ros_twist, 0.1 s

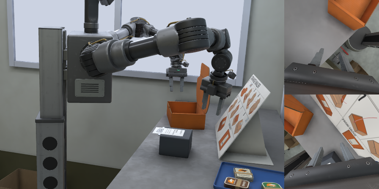R 526 -256 152, -3 24 -97, 68 -71 -19, 54. L 534 327 108, 0 -28 -96, -98 -17 5, 50. Base. Camera 33 -1552 500, 16 96 -22, 99 -15 4

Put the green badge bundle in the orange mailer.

right_twist: {linear: {x: -0.057, y: -0.225, z: -0.033}, angular: {x: -0.28, y: 0.12, z: 0.51}}
right_gripper: {position: 0.054}
left_twist: {linear: {x: 0.000, y: 0.000, z: 0.000}, angular: {x: 0.00, y: 0.00, z: 0.00}}
left_gripper: {position: 0.050}
cmd_vel: {linear: {x: 0.000, y: 0.000}, angular: {z: 0.00}}
